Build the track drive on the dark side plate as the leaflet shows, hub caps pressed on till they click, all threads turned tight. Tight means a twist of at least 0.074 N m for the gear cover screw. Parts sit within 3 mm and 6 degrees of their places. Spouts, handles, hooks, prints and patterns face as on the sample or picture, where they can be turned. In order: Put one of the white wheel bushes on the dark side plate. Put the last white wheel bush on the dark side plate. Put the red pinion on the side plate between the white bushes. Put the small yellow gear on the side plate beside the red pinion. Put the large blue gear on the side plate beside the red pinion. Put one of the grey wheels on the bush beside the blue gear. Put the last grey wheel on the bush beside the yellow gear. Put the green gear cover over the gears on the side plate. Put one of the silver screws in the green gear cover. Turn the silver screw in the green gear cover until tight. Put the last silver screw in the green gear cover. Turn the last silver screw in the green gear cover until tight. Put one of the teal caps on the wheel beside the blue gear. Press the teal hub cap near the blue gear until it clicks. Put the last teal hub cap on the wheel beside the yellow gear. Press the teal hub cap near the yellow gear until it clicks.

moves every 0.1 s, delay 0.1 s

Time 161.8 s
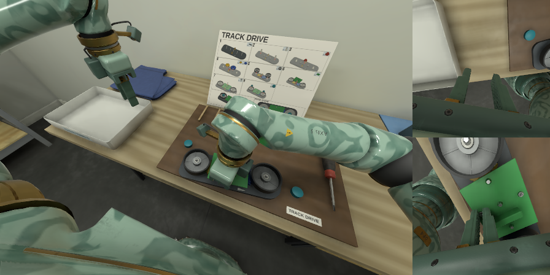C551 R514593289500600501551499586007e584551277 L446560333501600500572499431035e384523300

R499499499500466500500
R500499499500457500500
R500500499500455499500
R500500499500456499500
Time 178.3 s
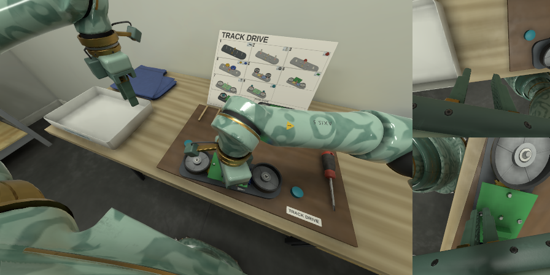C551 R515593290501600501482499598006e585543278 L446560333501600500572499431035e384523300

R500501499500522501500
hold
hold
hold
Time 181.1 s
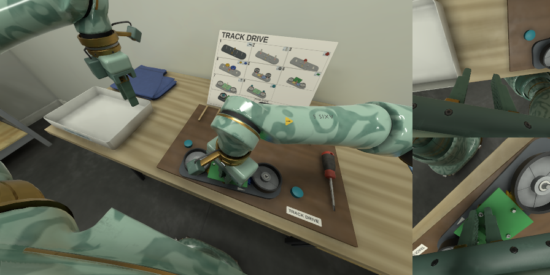C551 R514593290501600501436500577011e585537279 L446560333501600500572499431035e384523300

hold
hold
R500499499501508500500
R500499499501522500500
R500499499500525500500
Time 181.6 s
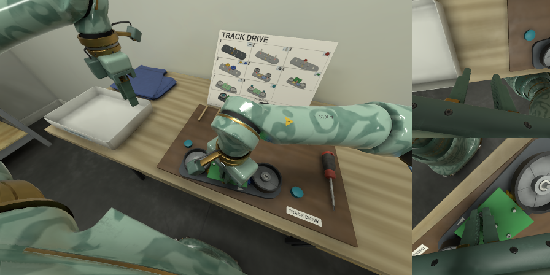C551 R514593290501600501438500579007e585538278 L446560333501600500572499431035e384523300

hold
R500499500500504500500
hold
hold
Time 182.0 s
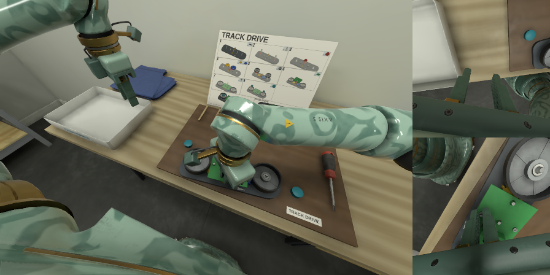C551 R514593290501600501457499590007e585539278 L446560333501600500572499431035e384523300

R501500500500515500500
R500500500500527500500
R500500499500522501500e500511499
hold
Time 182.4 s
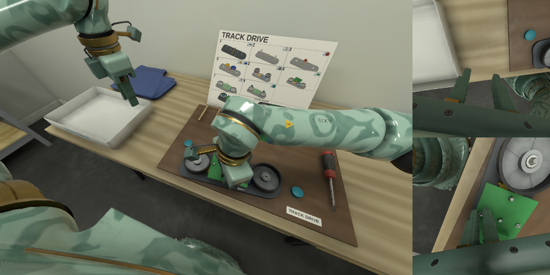C551 R514593290501600501475499597007e585541278 L446560333501600500572499431035e384523300

hold
hold
R500500500500500500510
R500500500500500500505
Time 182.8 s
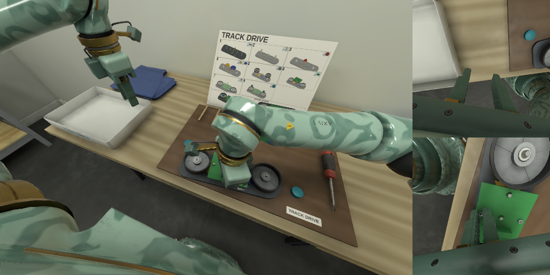C551 R514593290500600501483499598007e585543278 L446560333501600500572499431035e384523300

hold
hold
R500499499
hold
R500498499500500500488
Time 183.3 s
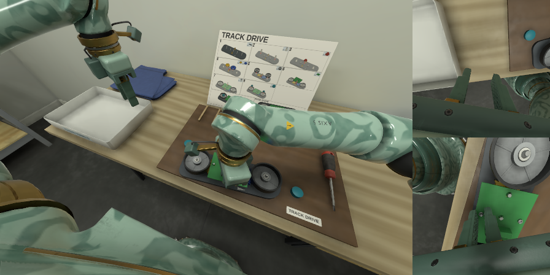C551 R514593290500600501483499598012e585543278 L446560333501600500572499431035e384523300

R500499500
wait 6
R500498500
hold
hold
R500500500
R500502500
R500504501
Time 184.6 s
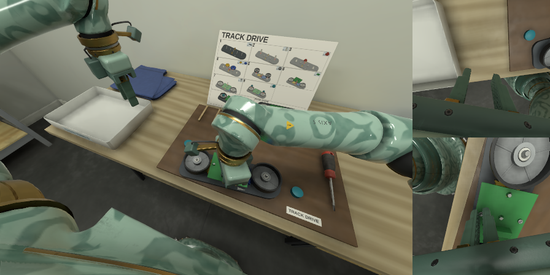C551 R514593290500600501483499598007e585543278 L446560333501600500572499431035e384523300

R500505501
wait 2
R500507500
R500508500
R500509500
hold
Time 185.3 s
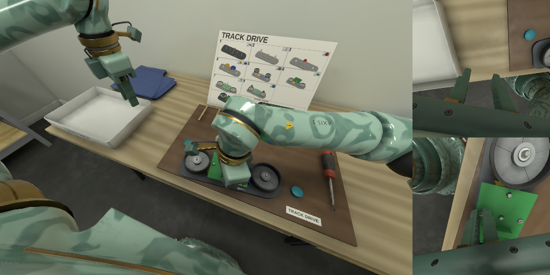C551 R514593290500600501483499598007e585543279 L446560333501600500572499431035e384524301

hold
R500504500
R500500500500500500510
R500499500500500500507
R500498500
R500490499
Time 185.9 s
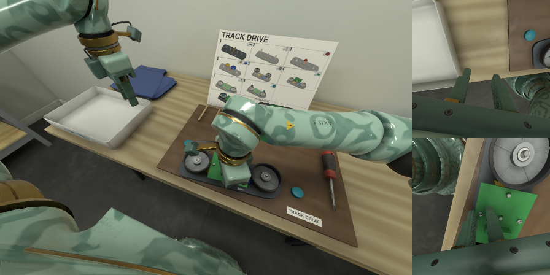C551 R514593290500600501483499598017e585543278 L446560333501600499572499431035e384523300

R501481499
R505470498
R512464498500500500530
R531473495
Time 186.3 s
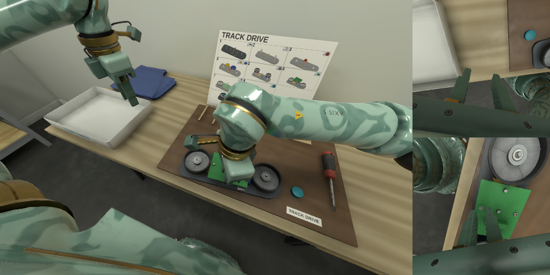C551 R515586290500600501483499598014e586538278 L446560333501600500572499431035e384523300

R550487492
R560496490
R562499490
R561502490
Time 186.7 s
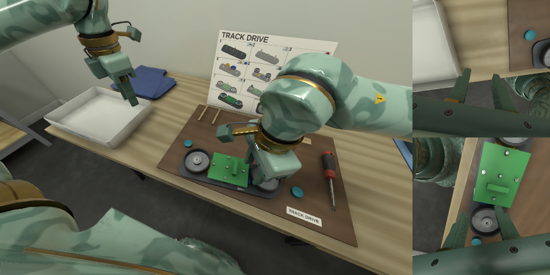C551 R532578287500600502483498598044e602533269 L446560333501600500572499431035e384523300

R560507491
R556517492
R549526492
R534533494
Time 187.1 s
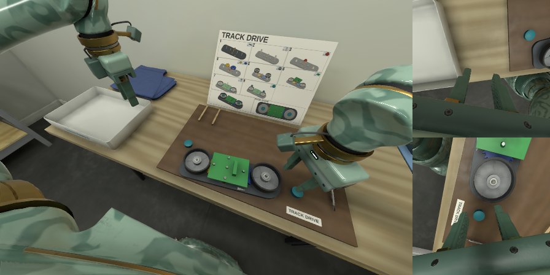C551 R557581283499600501483499598044e621534249 L446560333501600500572499431035e384523300

R518534497
R506527499
R502518499500500499500
R500509499
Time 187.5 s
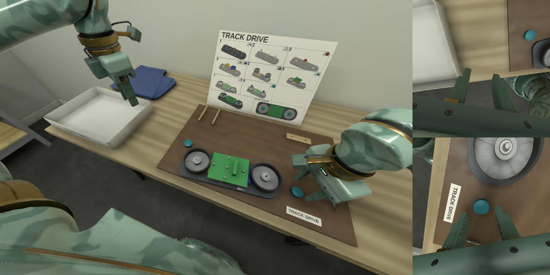C551 R566594282500600501483499598044e626541240 L446560333501600500572499431035e384523300

hold
hold
hold
R500502500
R500506500
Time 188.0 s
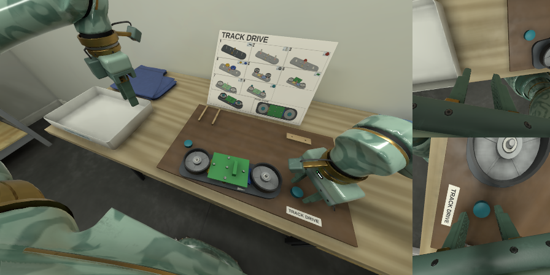C551 R566597282500600501483499598044e626542240 L446560333501600500572499431035e384523300

R500509500
R500509500
R500507500
R500505500
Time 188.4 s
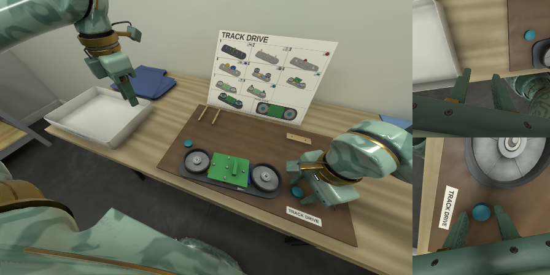C551 R567600282500600501483499598044e626544240 L446560333501600500572499431035e384523300

R500503499
R500502499
hold
hold
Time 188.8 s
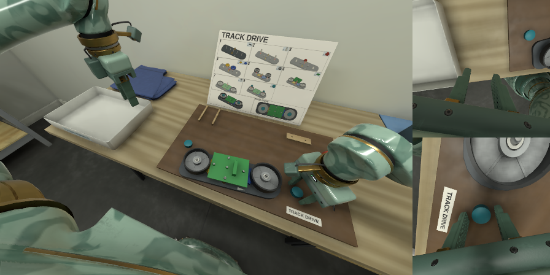C551 R567601282500600501483499598044e626544240 L446560333501600500572499431035e384523300

R500500500499500500460
R500500500499500500460
R500499500500500500465
R500499499
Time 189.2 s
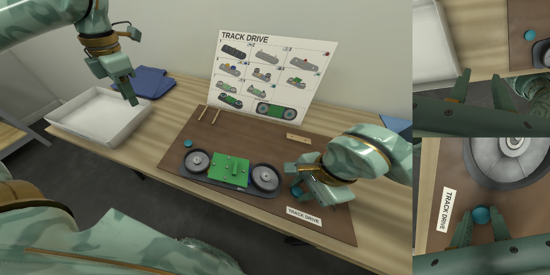C551 R567602282500600500483500598029e625544240 L446560333501600500572499431035e384523300

hold
hold
hold
R499491500
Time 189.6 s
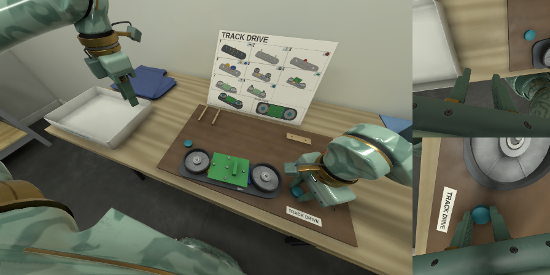C551 R567602282500600500483500598029e625544240 L446560333501600500572499431035e384523300

R498481500
R492468502
R484461505
R470466511
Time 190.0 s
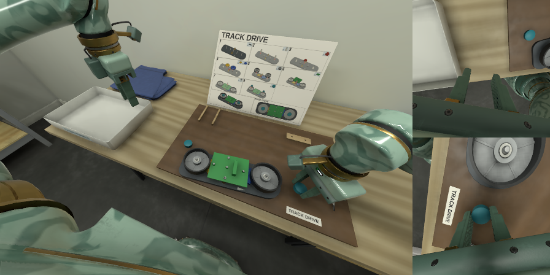C551 R564592283500600501483499598029e625541242 L446560333501600500572499431035e384523300

R458479515
R456492516
R463501513
R476507508
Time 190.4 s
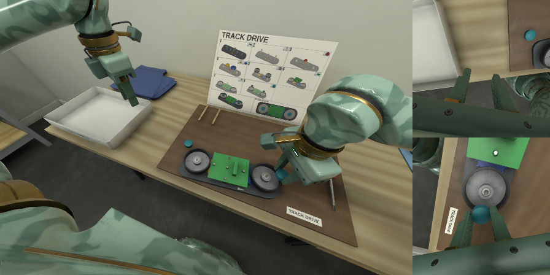C551 R549585288501600500483500598029e615536257 L446560333501600500572499431035e384523300

R487509504
hold
R498502500
hold
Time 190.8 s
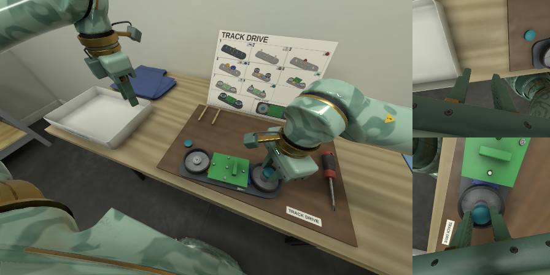C551 R543587290500600500483500598029e610538262 L446560333501600500572499431035e384523300

hold
R501502500
R501504500
R500505500
R500505499
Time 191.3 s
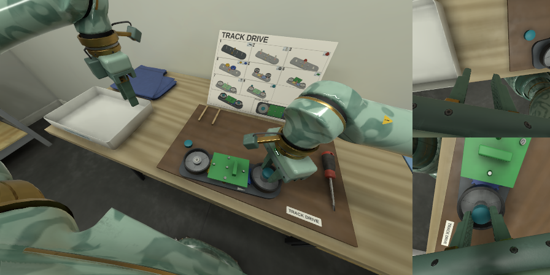C551 R544588290500600500483500598029e610539262 L446560333501600500572499431035e384523300

R500505499
R500505499
R500507500
R500508500
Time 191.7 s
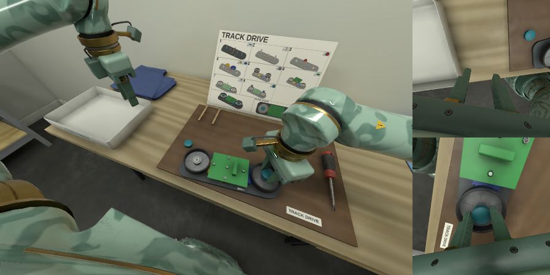C551 R544591290500600500483500598029e610541262 L446560333501600500572499431035e384523300

R500511500
R500514500
R500513499
hold
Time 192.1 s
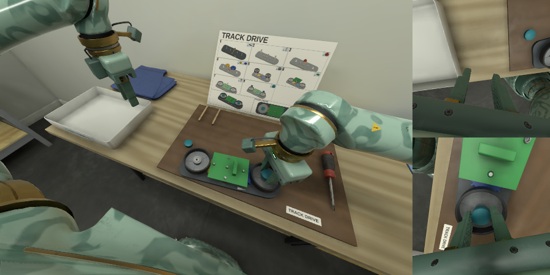C551 R544592291500600501483499598029e610541263 L446560333501600500572499431035e384524301

R501506499
R501500499
R500495499
R500492500
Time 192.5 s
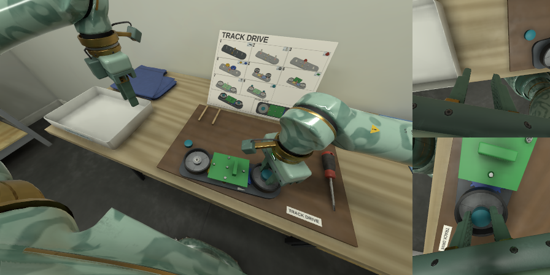C551 R544593290500600501483500598029e610542262 L446560333501600500572499431035e384523300

R500493500
hold
hold
R500499499
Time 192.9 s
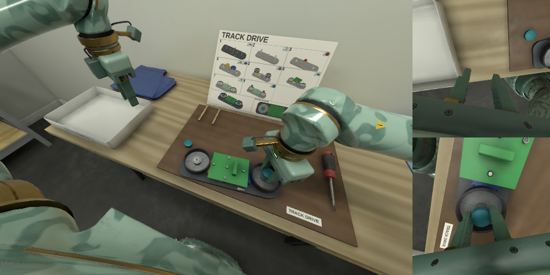C551 R544591290500600500483500598029e610540262 L446560333501600500572499431035e384523300

hold
R500498499
R500497500
R500497500
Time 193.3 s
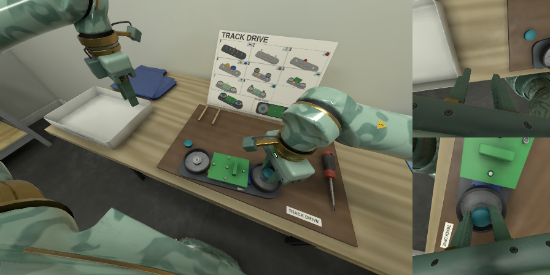C551 R544590290500600500483500598029e610540262 L446560333501600500572499431035e384523300

hold
hold
hold
R500496500
R500492499
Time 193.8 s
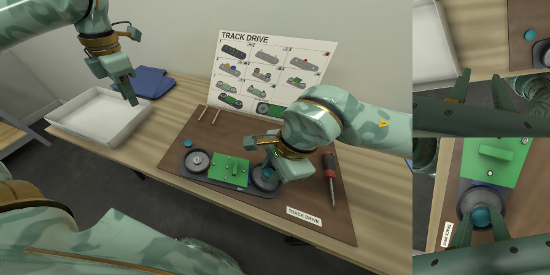C551 R544589290500600500483500598029e610540262 L446560333501600500572499431035e384523300

R500493499
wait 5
R499500499
hold
hold
